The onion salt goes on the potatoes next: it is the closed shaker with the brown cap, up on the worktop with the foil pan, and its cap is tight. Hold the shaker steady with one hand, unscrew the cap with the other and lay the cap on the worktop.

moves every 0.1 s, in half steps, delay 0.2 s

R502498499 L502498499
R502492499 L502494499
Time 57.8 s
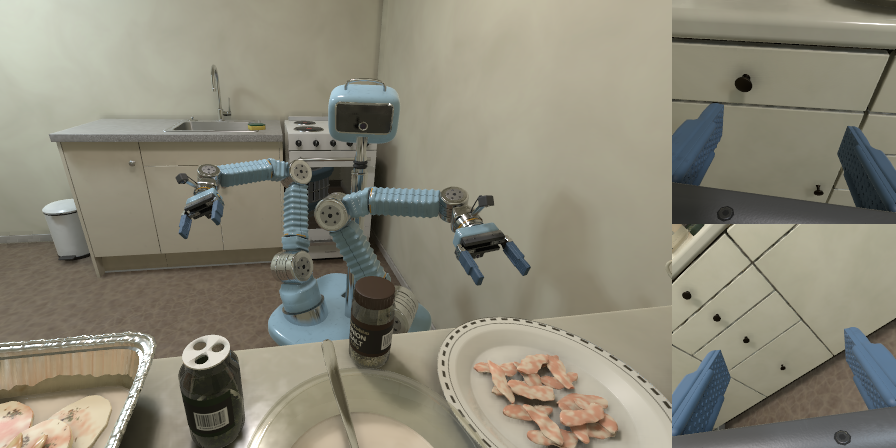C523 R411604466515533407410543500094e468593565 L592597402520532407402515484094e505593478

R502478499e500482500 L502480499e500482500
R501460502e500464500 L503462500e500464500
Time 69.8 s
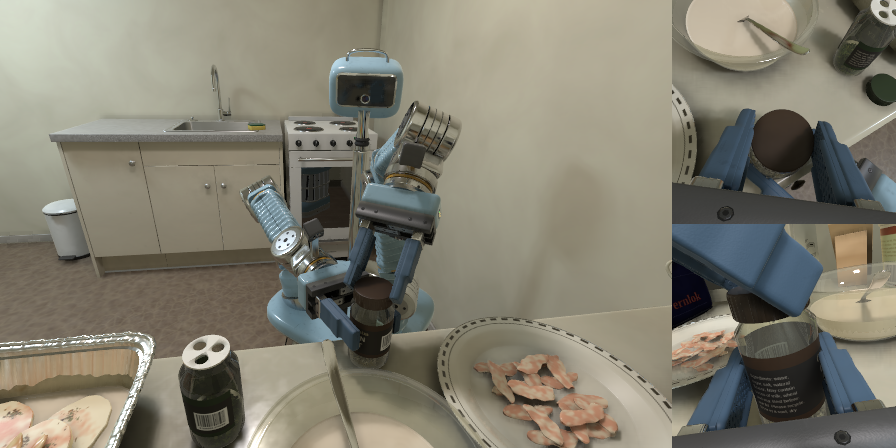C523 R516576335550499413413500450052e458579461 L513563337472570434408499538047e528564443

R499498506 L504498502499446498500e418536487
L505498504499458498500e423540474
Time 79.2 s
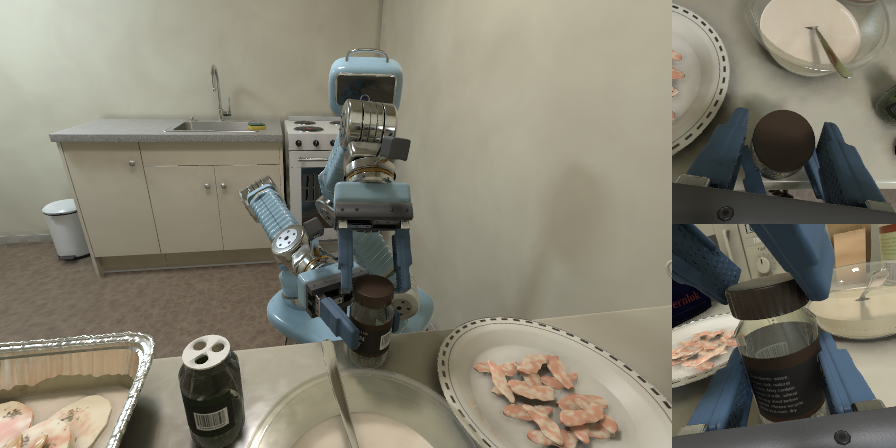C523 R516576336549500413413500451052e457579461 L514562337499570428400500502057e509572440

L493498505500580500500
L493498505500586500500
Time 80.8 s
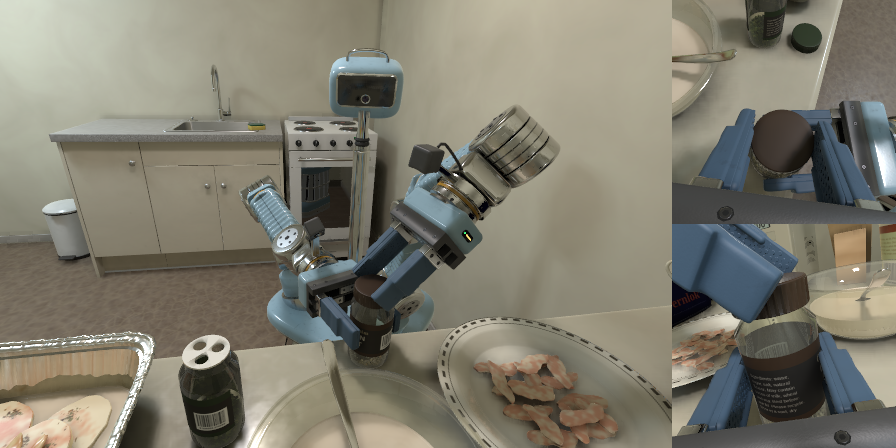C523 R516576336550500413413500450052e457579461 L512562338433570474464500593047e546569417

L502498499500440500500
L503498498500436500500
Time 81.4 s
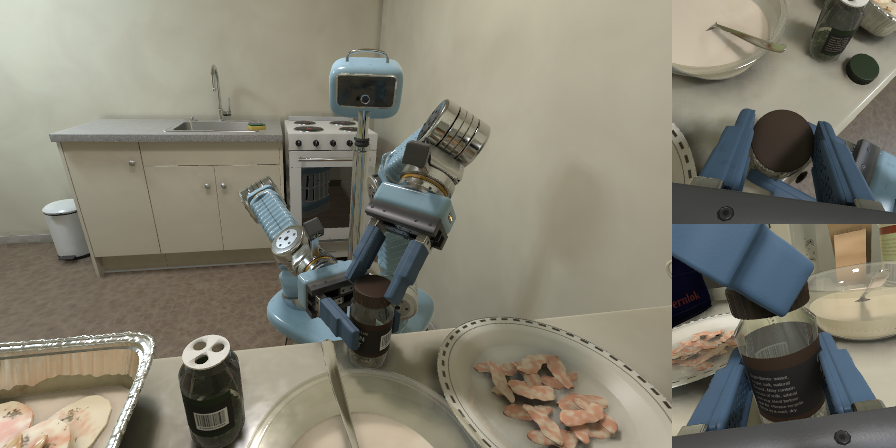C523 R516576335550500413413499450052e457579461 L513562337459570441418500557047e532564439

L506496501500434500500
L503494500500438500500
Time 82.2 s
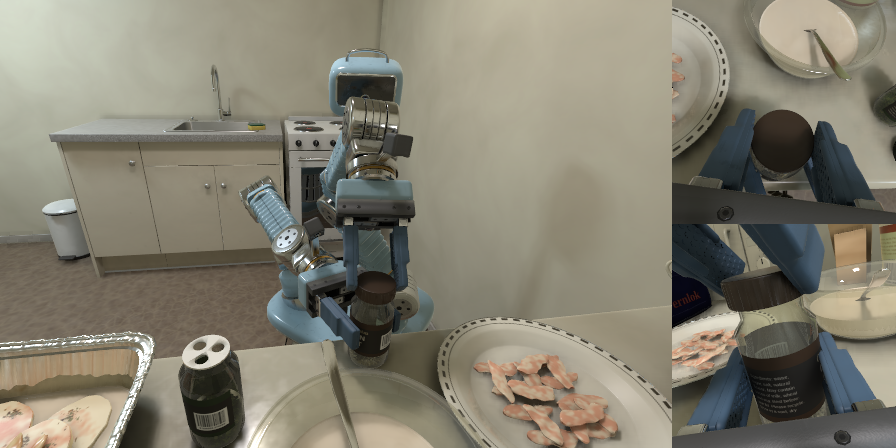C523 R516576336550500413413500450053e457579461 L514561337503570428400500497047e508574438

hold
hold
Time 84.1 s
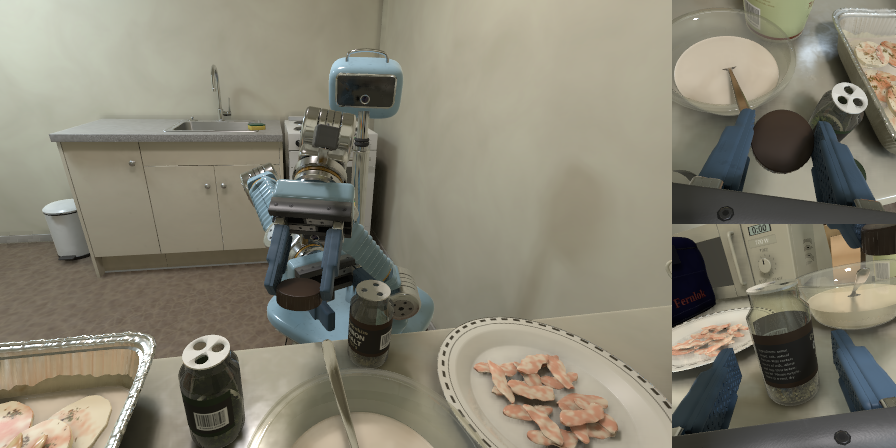C523 R508575348549500413413500451074e454570475 L489559326486556418401500517047e501579433

R418490568 L486580500515506497500
R410492556 L494576502515504497500
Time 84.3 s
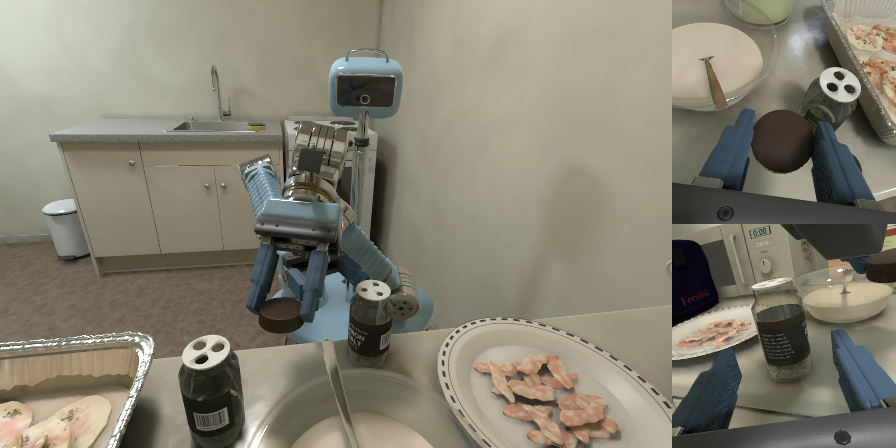C523 R502574356549499413413500451074e450567484 L486566326483560422402500521047e499581434

R406492551 L498570504513502498500e475518503
R410494546 L501556504512500496500
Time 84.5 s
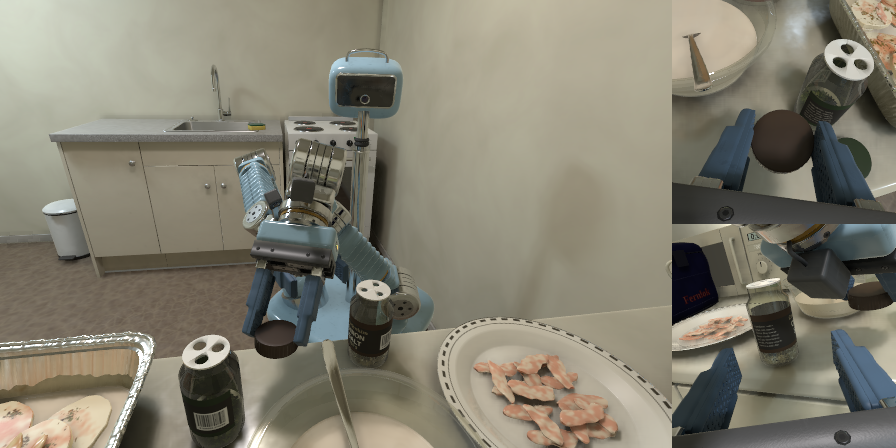C523 R493573362549500413413500451074e446566491 L485574325483564425403500522047e497582436

R416496540 L500546503510500498500
R434496532 L501532502
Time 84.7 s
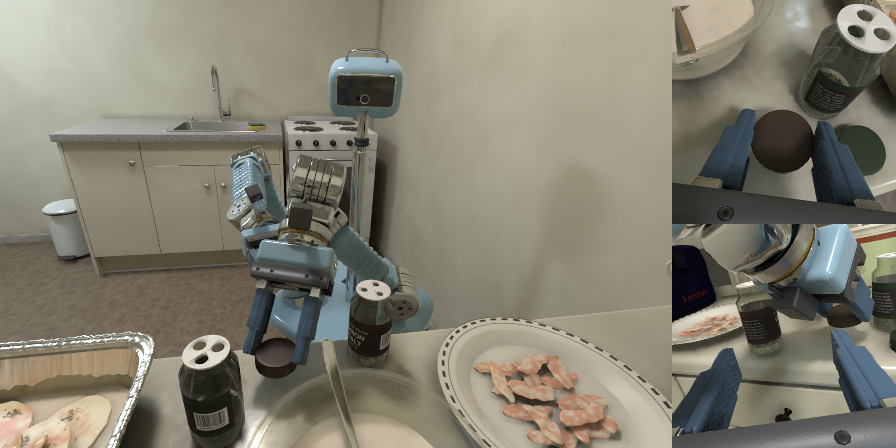C523 R484573366549500413413500451074e443566496 L485580326483567428403500523047e494584436

R455494522 L501522502504500499500
R476496512
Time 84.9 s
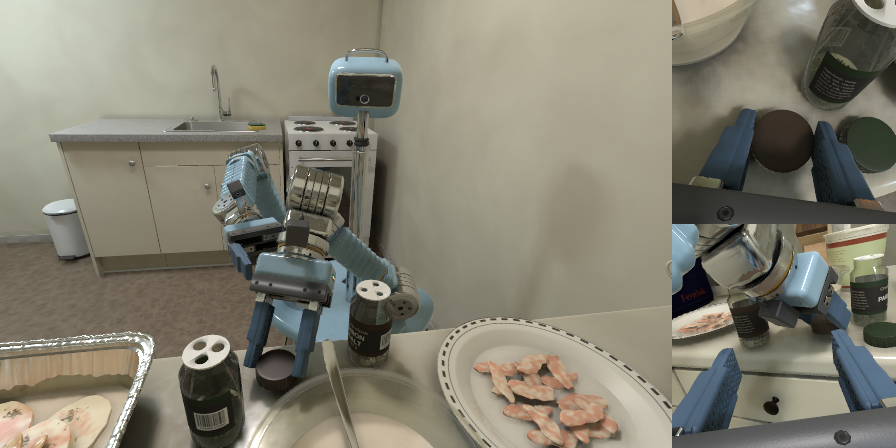C523 R477572369549500413413500451074e442565500 L485584326484569429403500523047e494584436

R489498505
L501500502
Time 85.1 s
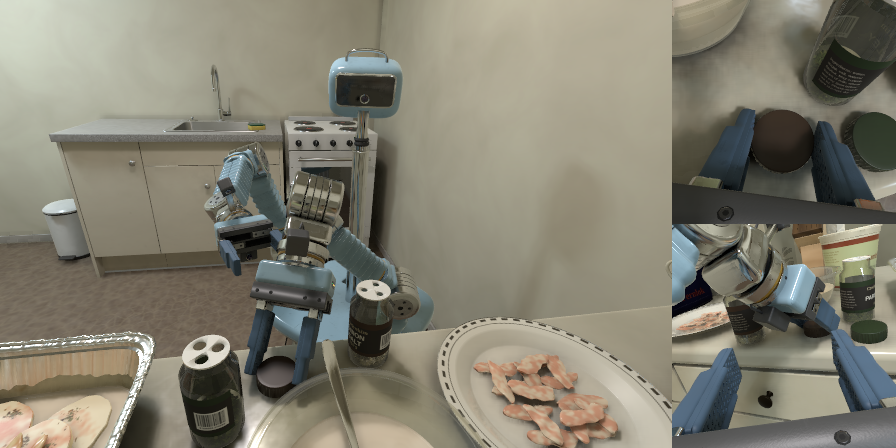C523 R474572371549500413413500451074e441565502 L485585326484569430403501523047e493585436

hold
hold
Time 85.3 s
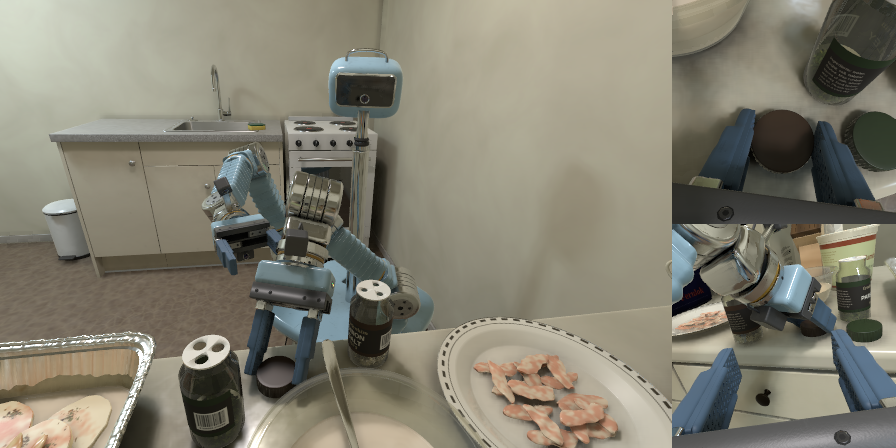C523 R473573371549500413413500451074e441565502 L485585326484569430403501523047e493585436

hold
hold
R504496499
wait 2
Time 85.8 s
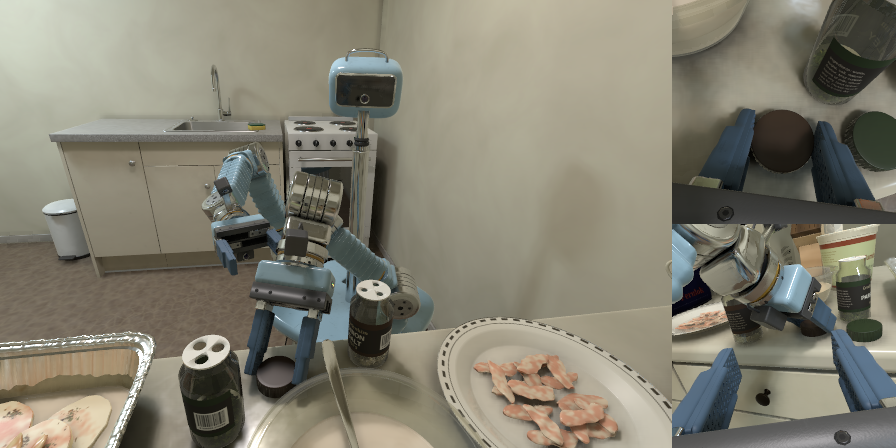C523 R473572371549500413413500451074e441565502 L485585326484569430403501523047e493585436

hold
L501498502500500500500
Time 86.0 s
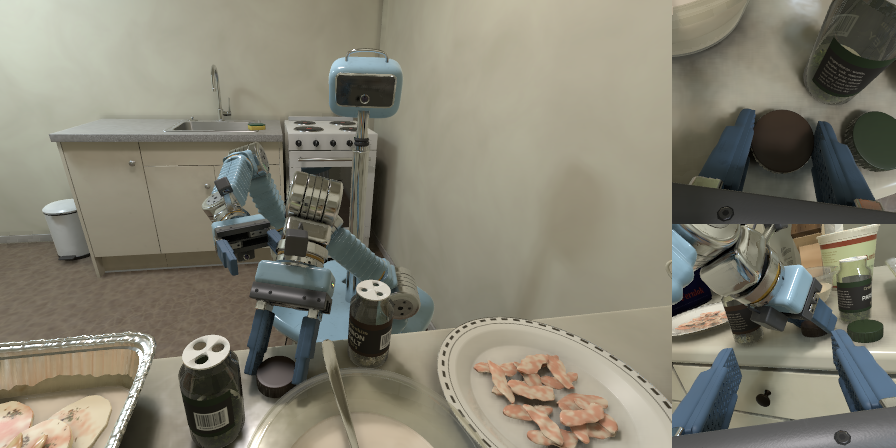C523 R474572371549500413413500451074e441565502 L485585326484569430403501523047e493585436

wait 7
R501498502498500501520 L501496502500500500515
hold
R501496502500500500500
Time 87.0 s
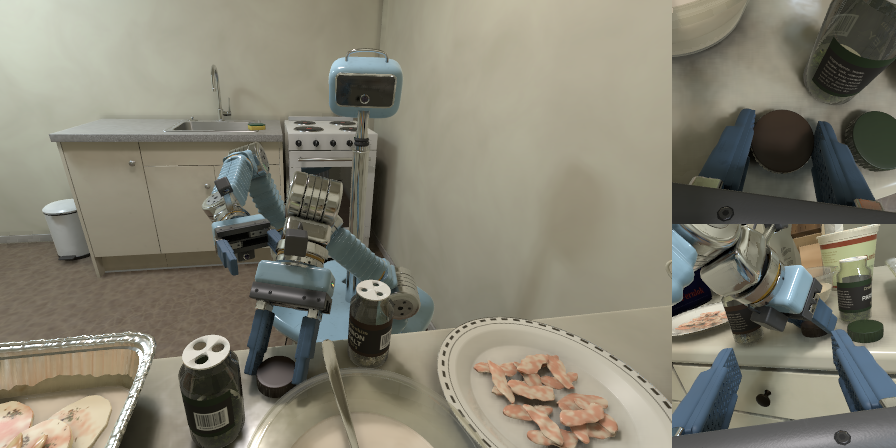C523 R474572371549500413413500451074e441565502 L485585326484569430403501523048e493585436

R501496502
hold
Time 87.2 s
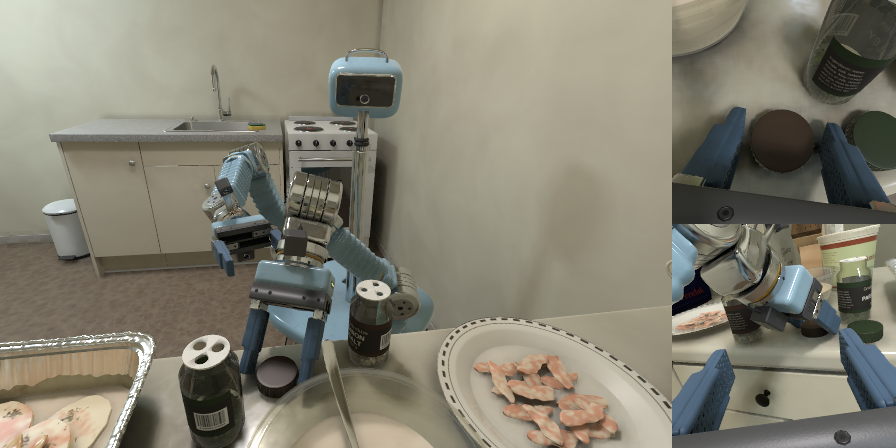C523 R474573371549500413413500451094e441565502 L485585326484570430403501523062e493585436

L501486504501500502500
L499474508
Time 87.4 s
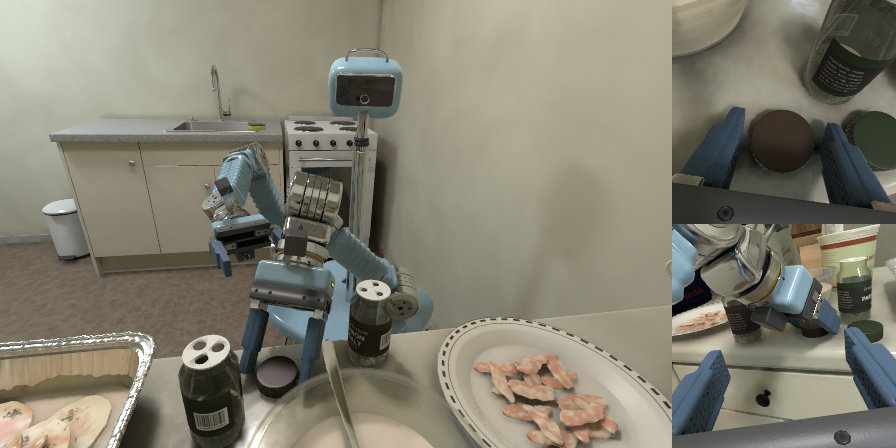C523 R474572371549500413413500451094e441565502 L485585326484569430403501523062e493585436

L494456519
L485442530
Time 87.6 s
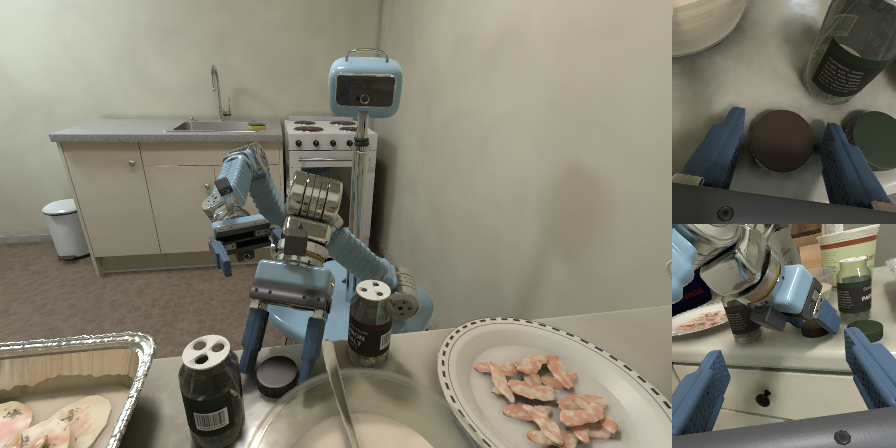C523 R474572371549500413413500451094e441565502 L485584326484570430403501523062e494584436

L473436541
L465438547498500501532
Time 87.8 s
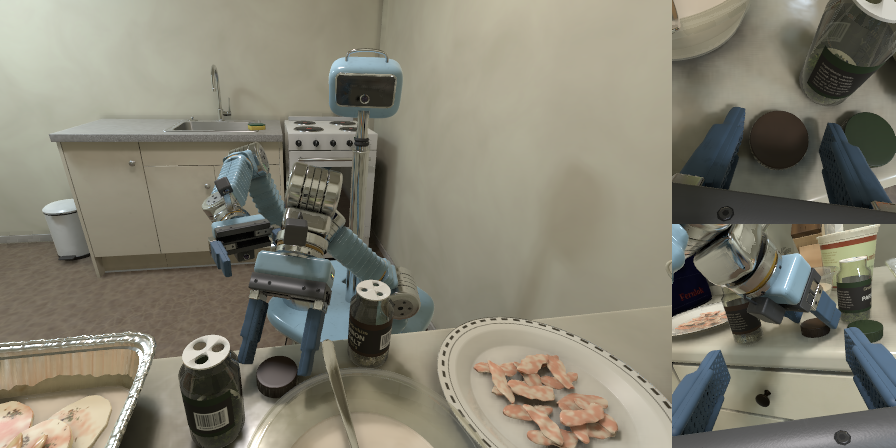C523 R474572371549500413413500451094e441565502 L484580328484570430403500523062e496583436

L460448550e502496506
L461456549e487514492
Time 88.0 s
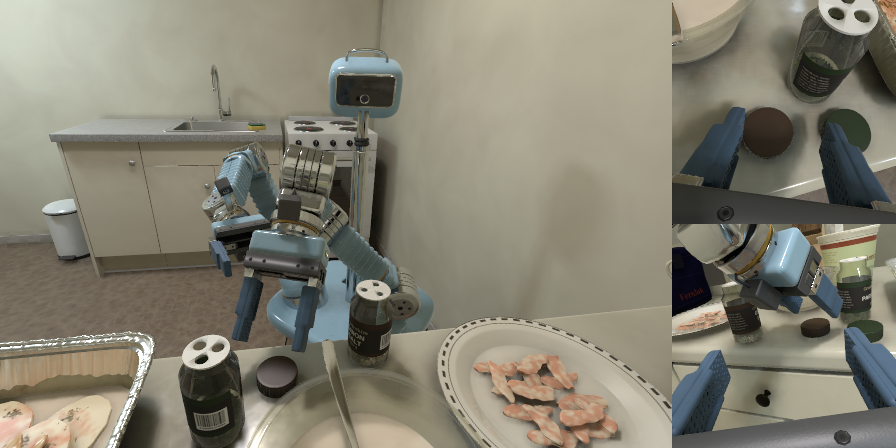C523 R474572371549500413413500451094e441565502 L481574332484570430403500523063e497581437

L469468539e477528475
L478480528e473532468
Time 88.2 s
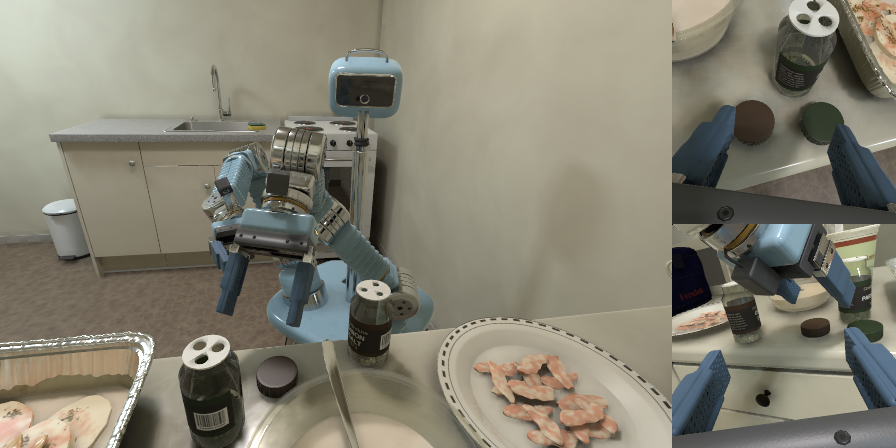C523 R474572371549500413413500451094e441565502 L477569337484569430403500523091e496582437

L486490515e482524474
hold
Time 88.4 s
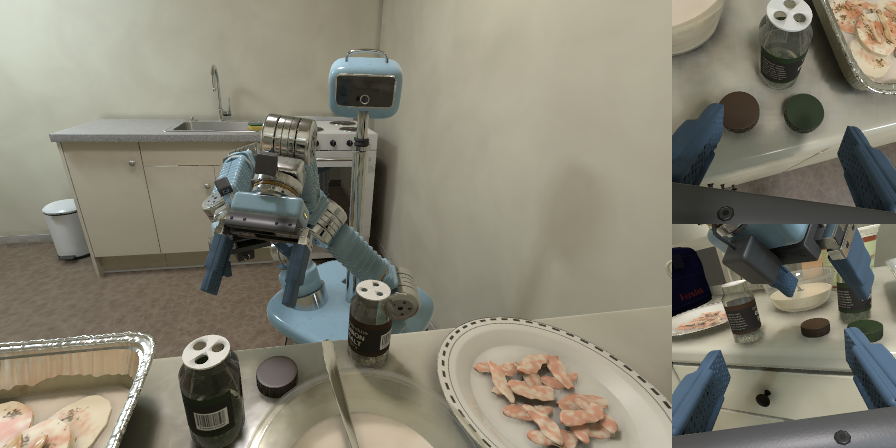C523 R474572371549500413413500451094e441565502 L474566341484569430403500522094e494585434

hold
hold
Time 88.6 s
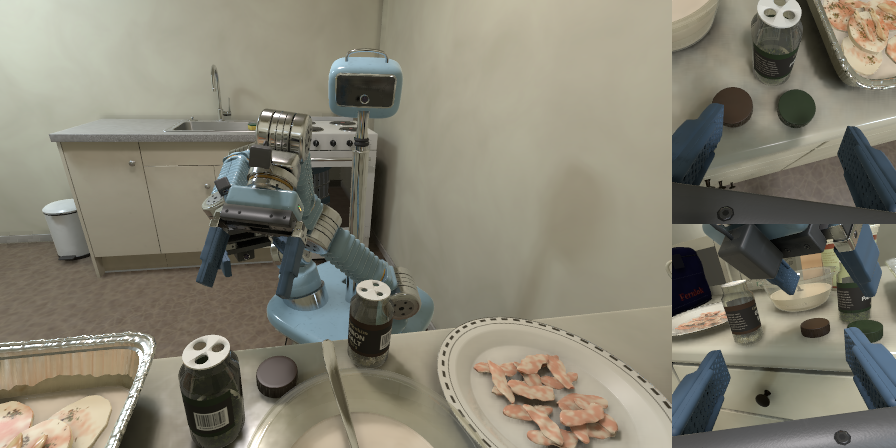C523 R474572371549500413413500451094e441565502 L473566342484569430403500523094e493587433

hold
hold
L504498499
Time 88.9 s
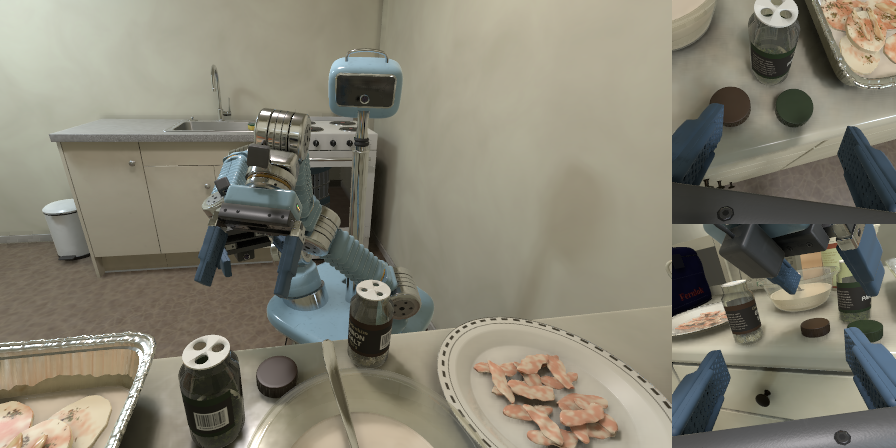C523 R474572371549500413413500451094e441565502 L473566342484569430403500523094e493587433

L506498498
hold
hold
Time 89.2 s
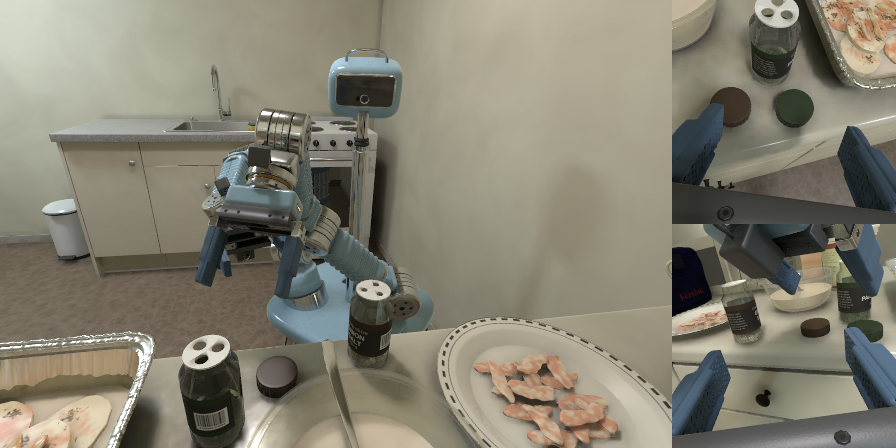C523 R474572371549500413413500451094e441565502 L473566342484569430403500523094e493587432

hold
hold
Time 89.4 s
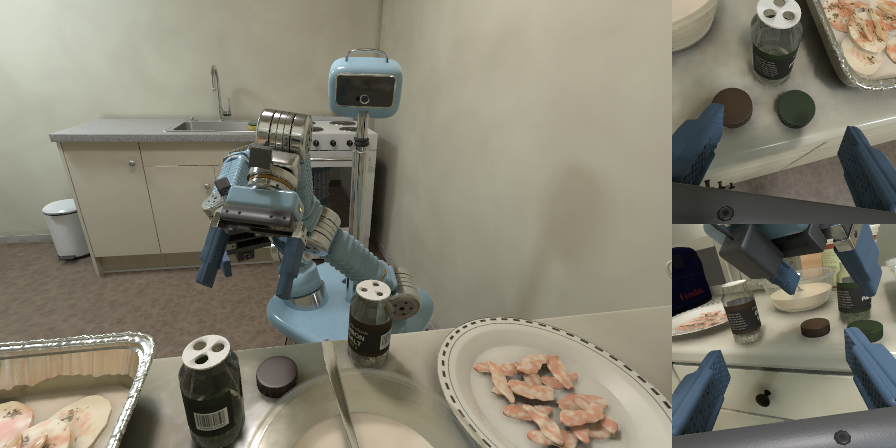C523 R474572371549500413413500451094e441565502 L473566341484569430403500523094e493587432

hold
hold
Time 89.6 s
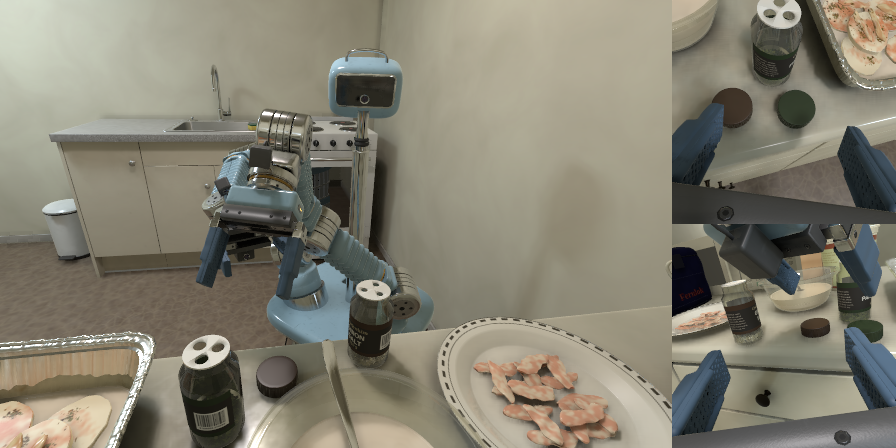C523 R474572371549500413413500451094e441565502 L473566341484569430403500523094e493587432

hold
hold
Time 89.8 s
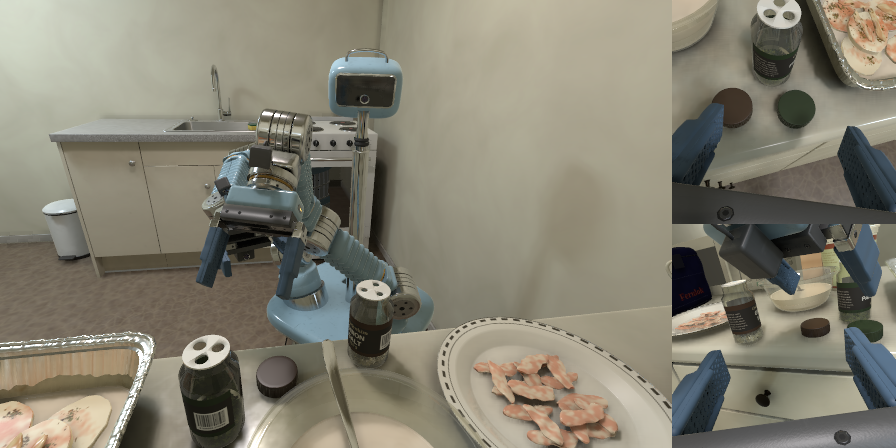C523 R474572371549500413413500451094e441565502 L473566341484569430403500523094e493587432

hold
hold
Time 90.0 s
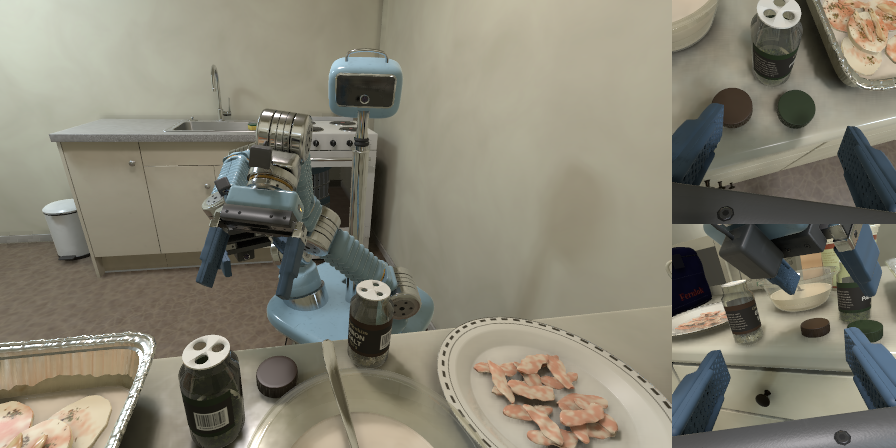C523 R474572371549500413413500451094e441565502 L473566341484569430403500523094e493587432

done
